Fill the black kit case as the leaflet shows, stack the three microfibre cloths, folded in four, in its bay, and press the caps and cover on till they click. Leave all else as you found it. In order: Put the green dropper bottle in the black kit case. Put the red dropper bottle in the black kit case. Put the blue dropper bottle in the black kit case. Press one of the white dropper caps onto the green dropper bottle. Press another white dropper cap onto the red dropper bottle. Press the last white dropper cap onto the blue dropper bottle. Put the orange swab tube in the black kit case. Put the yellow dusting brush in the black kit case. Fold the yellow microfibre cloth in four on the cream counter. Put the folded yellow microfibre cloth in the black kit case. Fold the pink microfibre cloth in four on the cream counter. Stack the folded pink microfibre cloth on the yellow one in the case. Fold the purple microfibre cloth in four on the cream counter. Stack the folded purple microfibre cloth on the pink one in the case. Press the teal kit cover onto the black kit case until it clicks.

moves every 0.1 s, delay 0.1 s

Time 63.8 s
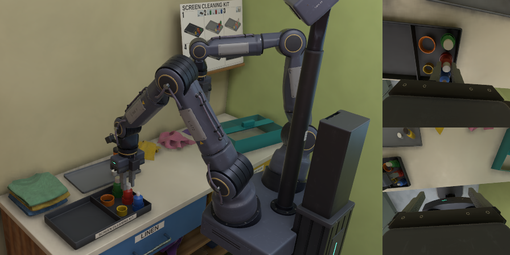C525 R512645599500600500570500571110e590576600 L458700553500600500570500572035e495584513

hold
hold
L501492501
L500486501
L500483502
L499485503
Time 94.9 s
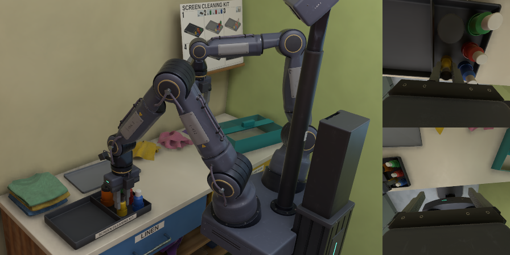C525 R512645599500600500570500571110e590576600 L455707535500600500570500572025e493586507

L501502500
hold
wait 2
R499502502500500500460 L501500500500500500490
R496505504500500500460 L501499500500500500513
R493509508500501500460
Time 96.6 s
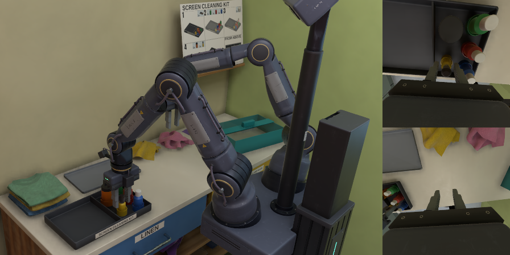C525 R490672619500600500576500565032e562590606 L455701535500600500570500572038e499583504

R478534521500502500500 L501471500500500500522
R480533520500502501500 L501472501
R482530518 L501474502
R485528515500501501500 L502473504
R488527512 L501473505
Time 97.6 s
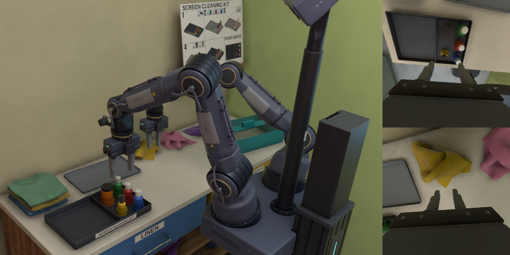C525 R474704634500600500578500563032e543614614 L455676539500600500569500572060e511579498

R496521505
R498518504 L501499500
R499513502
R500509501
R501507500
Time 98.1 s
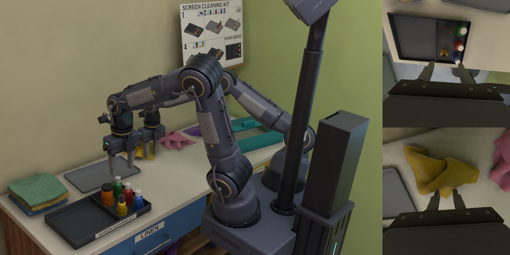C525 R472713636500600500578500563032e539620615 L455675539500600500570500572060e511579498

R501506500
R501505500
R502504500
hold
hold
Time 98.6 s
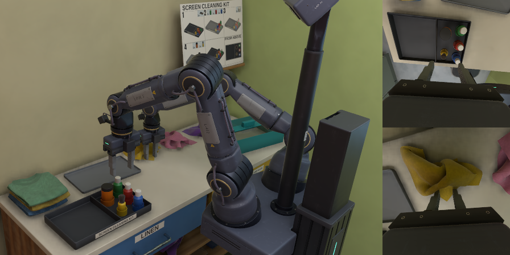C525 R472715636500600500578500563032e539621615 L455675539500600500570500572060e510579498

hold
hold
R502503500
R502502500500500500494
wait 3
L502499500
hold
R502502500500500499494
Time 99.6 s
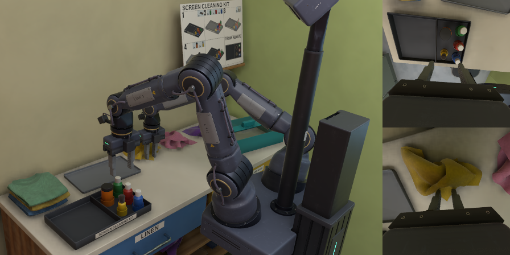C525 R472715636499600500578500563026e539621615 L455675539500600500570500572060e511579498

hold
hold
hold
R502502500500500500494
hold
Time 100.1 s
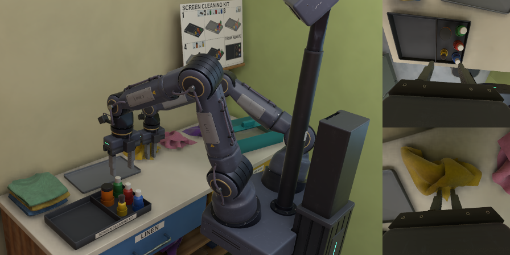C525 R472715636500600500578500563014e539621615 L455675539500600500570500572060e511579498

R502502500500500500497
hold
R502502500500500500494
R502502500500500500494
hold
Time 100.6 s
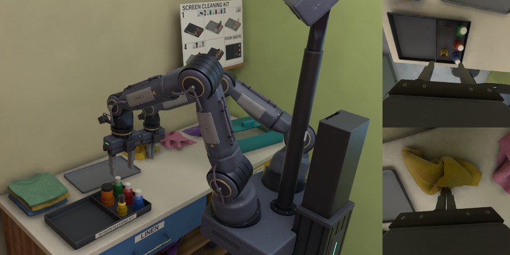C525 R472715636499600500578500562003e539621615 L455675539500600500570500572060e511579498

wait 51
R502497500
R503490499
R502480499500500500495
R502473499
R502469499
R503468498
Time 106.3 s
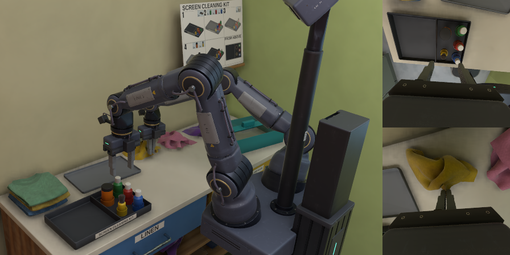C525 R472707635500600500578500562002e542616614 L455675539500600500570500572060e511579498

R504469498
R504470498 L502499501501501500500
R506470498500499500500 L502499503502502500500
R507468498501499501500 L503499504503503500500
R509467498501499501500 L504498505503504501500
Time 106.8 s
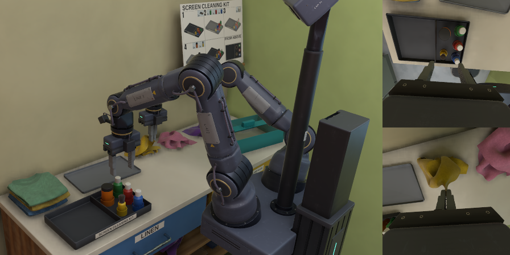C525 R474691634500600500578500563002e547607613 L455675540500600502571499571060e511579497

R510466498501499501500 L504498505504505501500
R511466497502498501500 L504498507505506500500
R512466497 L505498508505507500500
R512467497501499501500 L506498509506508500500
R513468497501499501500 L506498510507508500500
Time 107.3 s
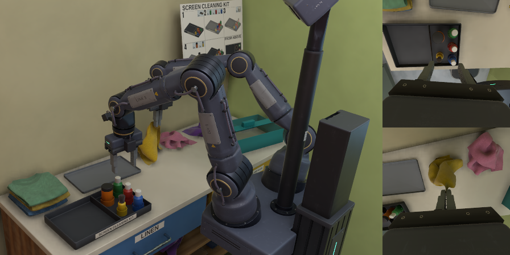C525 R479673633498600503576500565002e555597610 L457675543500600509578494562060e513579496

R513469497502498501500 L506498511508509500500
R513469497502498501500 L507497512509510500500
R513470497501499501500 L507497512509511500500
R515469497501499501500 L508497513509512500500
R516468497501499502500 L508497513510512500500
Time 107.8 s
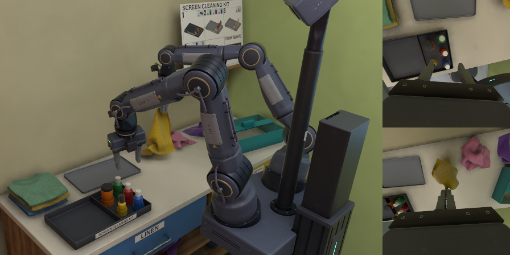C525 R485657632495600506574500567002e564590608 L460674549503597524588486545060e514578495

R518467496502499502500 L509497514511513500500
R520467496502499501500 L509497514511513500500
R521466496502498501500 L509497514512514500500
R521466495 L509496514512514500500
R522466495501499501500 L510496514512515500500
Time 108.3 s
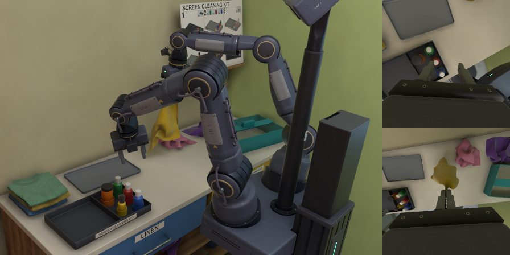C525 R494640630492599508573500569002e576582606 L463673557511590541596479520060e513579495

R522468496501499501500 L510496514512515500500
R522469496502498502500 L509496515512515500500
R521471496 L509496515512514501500
R520473495501499501500 L510496514512514501500
R518475496501499501500 L511496513512515500500
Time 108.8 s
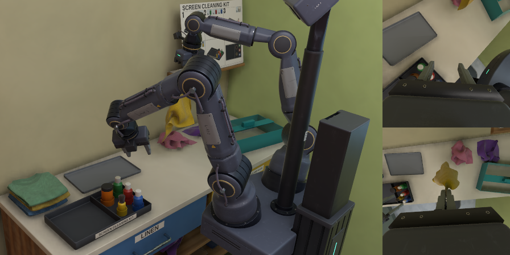C525 R505624628489599510571500570002e587578604 L468671565523580555597479489060e508580497

R517477497 L510496513512515500500
R514481497501499501500 L510496512512514500500
R512485498 L509496512511513500500
R509490498 L509496511510512500500
R506493499 L509496511510512500500
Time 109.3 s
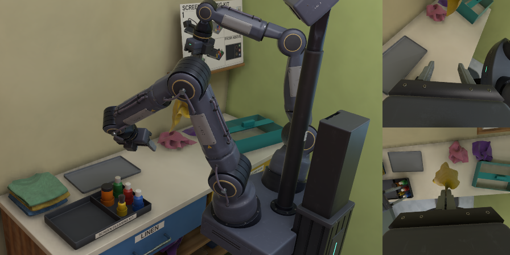C525 R512614627488599512570500571002e593576603 L472669571538568563591485461060e501583500

L509496510509511500500
L508496510509510500500
L507497509508509500500
L507497508507509500500
R502499500 L507497507506508500500
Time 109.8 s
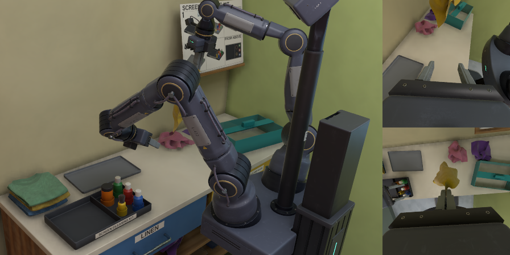C525 R512613626488599512570500571002e593576603 L476668577550558564582492443060e495585502

L507497507506508500500
L506498506506507500500
L505498505505505500500
L504498504503504500500
L504498503502503500500
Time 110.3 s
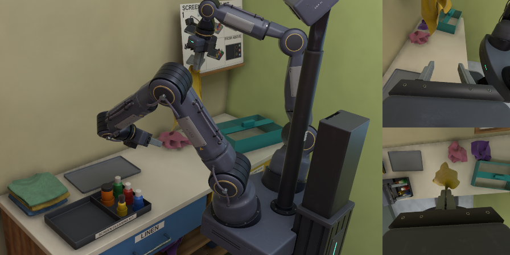C525 R513613627488599512570500571002e594576603 L478667580558551563574499433060e491588504

L503499502502503500500
L502499501
hold
hold
hold
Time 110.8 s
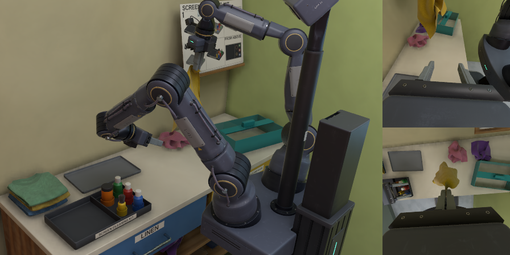C525 R513613626488599512570500571002e594576603 L479667581560550562572500430060e490588504

hold
R503499499
hold
hold
hold
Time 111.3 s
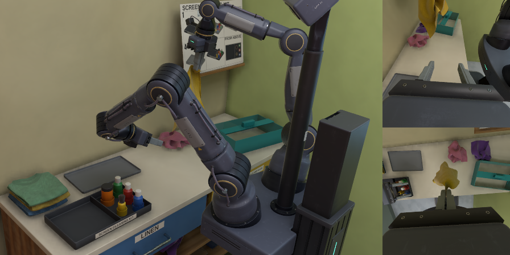C525 R513613626488599512570500571002e594576603 L479666581560550562572500430060e490588504

hold
Le497502497
Le494505491
Le492508486
Le492509484
Le492510484
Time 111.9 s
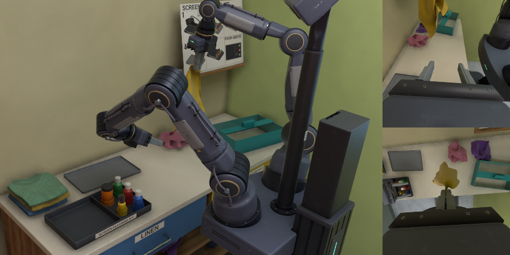C525 R513613626488599512570500571002e594576603 L479666581560550562572500430060e488591499

Le491511484
Le491512484
Le490513483
Le490514483
Le490516483
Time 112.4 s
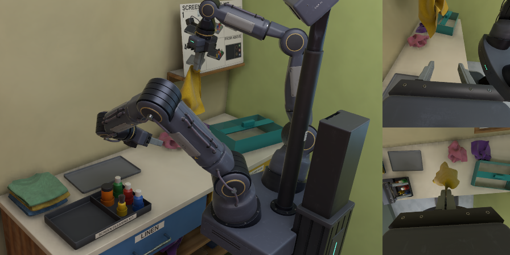C525 R513613626488599512570500571002e594576603 L479666581560550562572500430060e484597490

Le489518483
Le489519483
Le489521483
Le488524483
Le488526483
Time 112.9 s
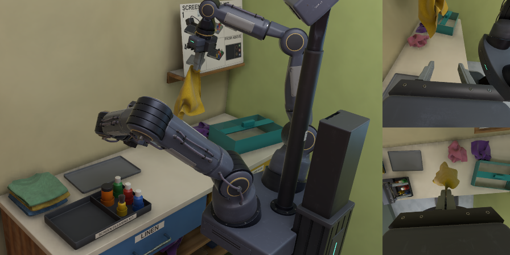C525 R513613626488599512570500571002e594576603 L479666581560550562572500430060e479607481

Le488528484
Le488529486
L502499501500500500480e490525489
Le494514495
R501499500500502500500 L504499501501499501500
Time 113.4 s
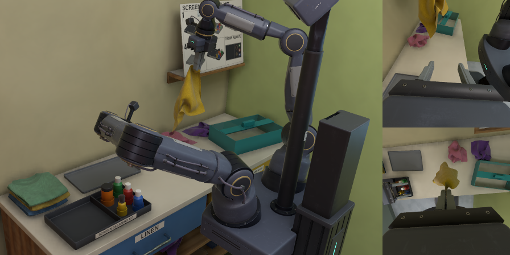C525 R513613626488599512570500571002e594576603 L479666581560550562572500430060e474619474

R501499501500504500500 L505499501502498501500
R501500501500505500500 L506499501502498502500
R501500501500506501500 L507498501502497502500
R500499502500507501500 L508497502502496503500
R500499502500508500500 L509497502503496503500
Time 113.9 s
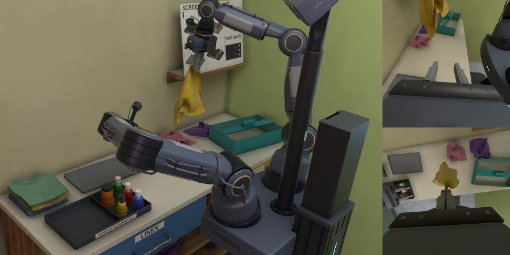C525 R512613627488599513576500566002e593576603 L481666581556550566575504433040e476618471

R500499502500510500500 L510497503503496503500
R500499502500512500500 L510497503504495503500
R500499503499513500500 L511496504504494504500
R499500503499514500500 L511496504504494504500
R499500503499514501500 L511496504504494504500
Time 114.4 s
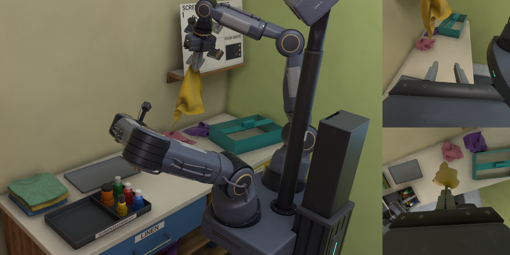C525 R511613628491599514587501549002e589577602 L485665583547549574580513441040e481615467

R499500503500515501500 L512496504504494504500
R500499503500517500500 L512496505504494504500
R499499503499518500500 L512497505505494504500
R498499503499518500500 L512496505505494504500e504503493
R499500503499519500500 L512496505505494505500
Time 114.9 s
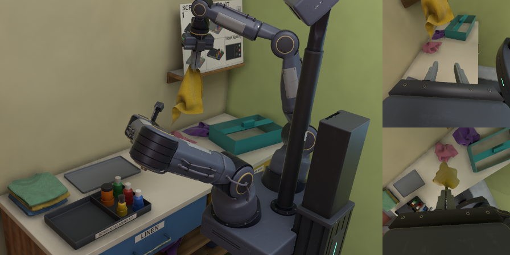C525 R510613629495599514598501521002e584578601 L491663586535546582584523452040e485614464

R499500503500519501500 L511496505504494505500
R499500503500519501500 L510496506504494504500
R499499503499520500500 L510495506504495503500
R498499503499520500500 L509496506504495504500
R499499503499520500500 L508496507503495504500
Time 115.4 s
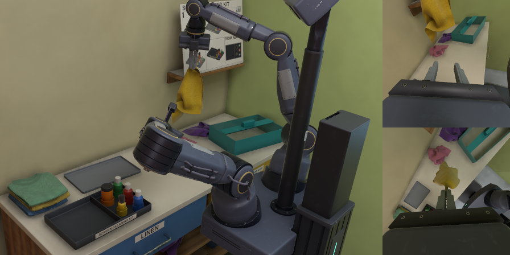C525 R508613631501599514599501485002e578580600 L496661589523542588587532462040e487613463

R499500503499520500500 L509496507503495504500
R499500503499519500500 L508496508504495503500
R499500503499519500500 L508496509504495503500
R499499503499518501500 L509495509504495504500
R499499503500517501500 L509495510504494505500
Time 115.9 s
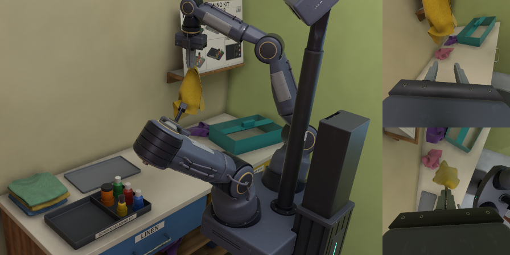C525 R507613633505599511588501452002e572583601 L499659593511537592587540473040e486609467

R499499502500516500500 L509495510505494504500
R499500502499516500500 L509495511505494504500
R499499502499515501500e490506499 L509495511504494504500
R500498502500511501500 L509494511504494504500
R501498500501507501500 L509494511504494504500
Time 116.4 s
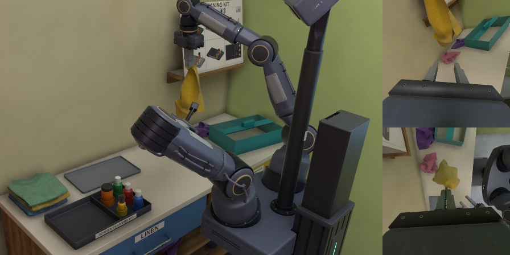C525 R505613634507599508570501429002e567586600 L503657599499530595586549486040e484603477

R501499500501506501500e498500496 L509494511504494505500
R501499501500506501500 L509495511504494505500
R501498501500506502500e500500503 L508495510504494504500
R501498501501506502500 L507495510504494503500
L508495509504495503500
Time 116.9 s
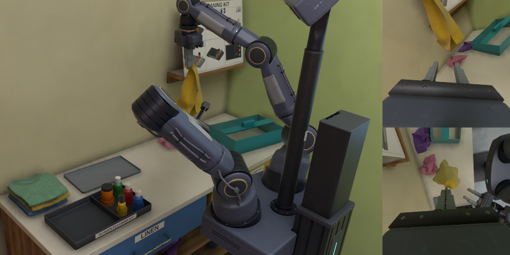C525 R505612634506599508562503422002e567585600 L506655605486523596583556499040e482597494

L507496508503495503500
R501499499500501500500 L506496507503496503500
L505496506503497503500
L505497505502497502500
L504498504501497502500
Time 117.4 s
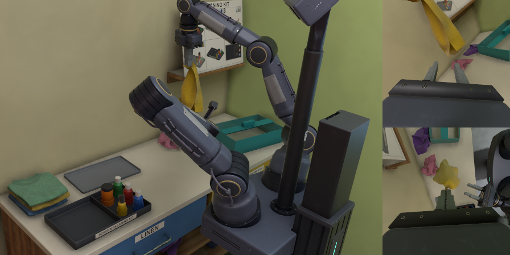C525 R505612634506599509560504420002e567585600 L509653609478516596580560508040e479598507

L503498502
L502498501501499501500
hold
L502500500
hold
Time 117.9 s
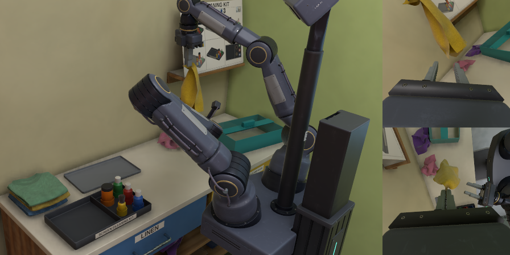C525 R505612634506599509560504420002e567585600 L510652610475515596579561511040e478598510

hold
hold
L502499502500499499490
L502499504500497497500
L503500508500495496500
L503500511500493495500
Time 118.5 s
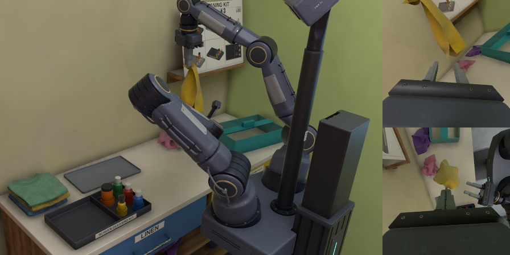C525 R505612634506599509560504420002e567585600 L510652611473515595580559513030e478599515

L504500513500492495500e496508534
L504501513500492494500e497509534
L503501512500494495500e499508526
L501500512501496497500e500506519
L500501511e500505513
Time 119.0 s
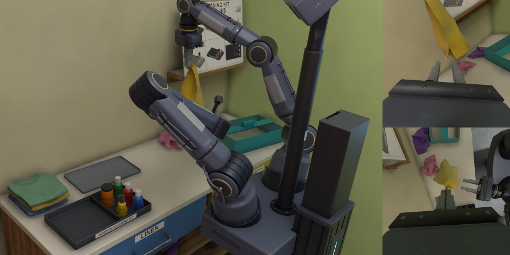C525 R505612634506599509560504420002e567585600 L511653618463518591583551523030e477602529

L498501511500499500500e498505509
L497501512e497506507
L496501512
L496502512
L496502511
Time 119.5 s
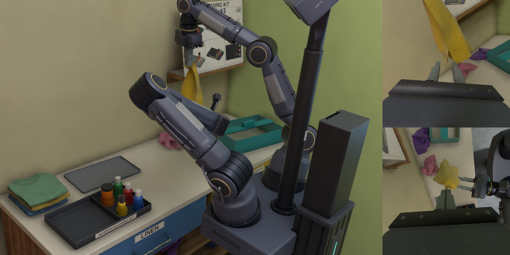C525 R505612634506599509560504420002e567585600 L509654624462518591583550525030e475605533

L497501508
L499501504
L500500502
hold
L501499500
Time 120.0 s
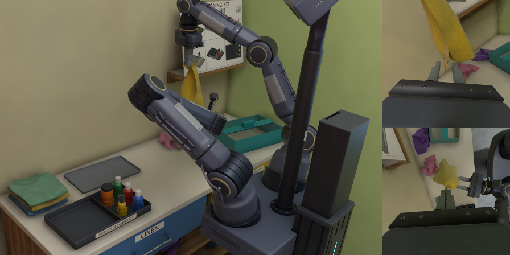C525 R505612634506599509560504420002e567585600 L507655628462518591583550525030e475606534

hold
hold
hold
L501499499500500500470
hold
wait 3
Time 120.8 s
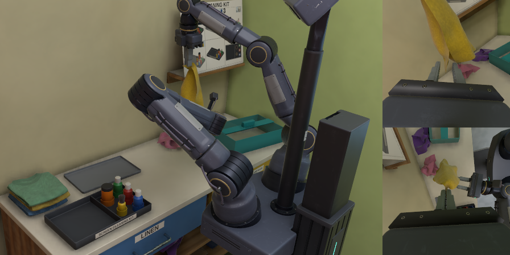C525 R505612634506599509560504420002e567585600 L507655627462518591583550525026e475606534

hold
hold
hold
hold
hold
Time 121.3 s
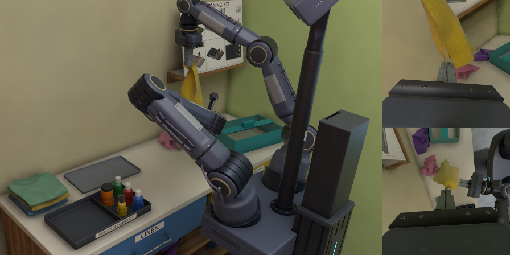C525 R505612634506599509560504420002e567585600 L507655627462518591583550525002e475606534

hold
L501500500
hold
hold
hold
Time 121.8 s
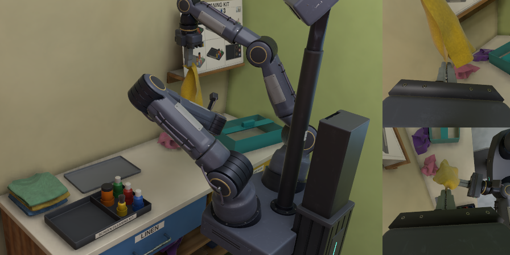C525 R505612634506599509560504420002e567585600 L507655628462518591583550525002e475606534

hold
hold
hold
hold
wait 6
L501500499e505495500
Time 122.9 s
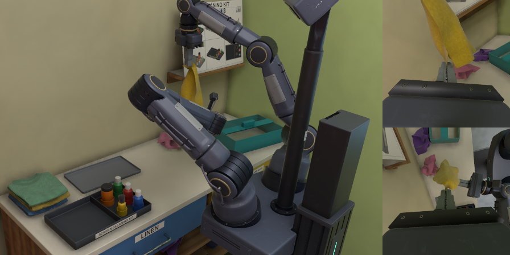C525 R505612634506599509560504420002e567585600 L507655628462518591583550525002e475606534

Le516481498
Le527471497
Le531469497
Le531472498
Le531475498
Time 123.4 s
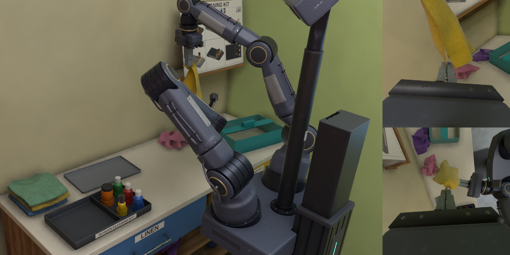C525 R505612634506599509560504420002e567585600 L507655627462518591583551525002e487593534

Le530479499
Le530481499
Le528484500
Le527486500
Le527488501
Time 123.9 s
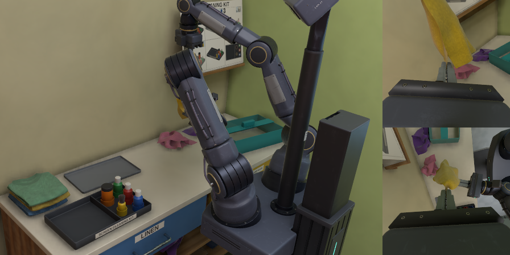C525 R505612634506599509560504420002e567585600 L507655627462518591583550525002e502584534

Le527489501
Le526490502
Le526491502
Le526493502
Le527494502
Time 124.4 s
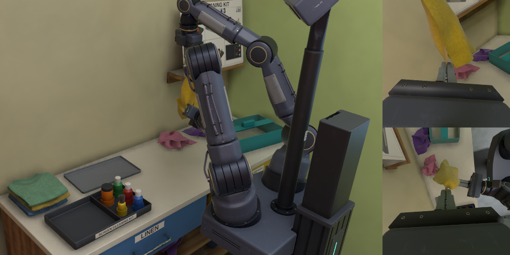C525 R505612634506599509560504420002e567585600 L507655627462518591583550525002e516579534

Le527495502
Le527495503
Le527496504
Le529497504
Le528499503
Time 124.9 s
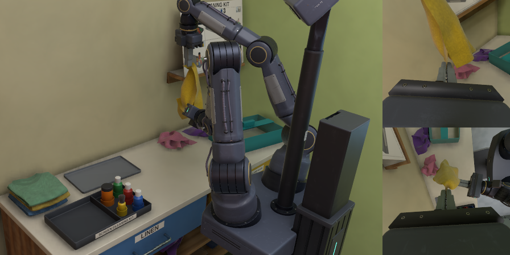C525 R505612634506599509560504420002e567585600 L507655627462518591583550525002e530576536

R502500499500499500500 L501499499
R502500499500498500500 L501500498499500500500
R502501498500495500500 L500500496497501500500
R504501497499493500500 L500500494496502500500
R506502496499490500500 L501501491495503499500
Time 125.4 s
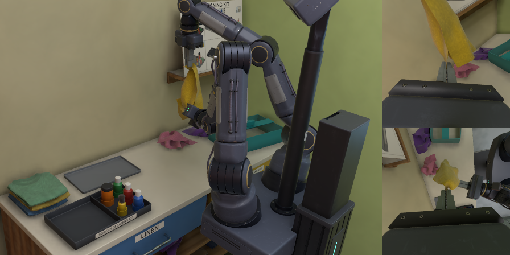C525 R506612634505599509565503424002e569584600 L507655626463521591583551522002e533575533

R506502496500487500500 L500502490494503499500
R507503495500485499500 L500502489493503499500
R508504495499485499500 L500501488492504499500
R509504495499484499500 L500501488491504499500
R508504495499484500500 L499501488492504499500
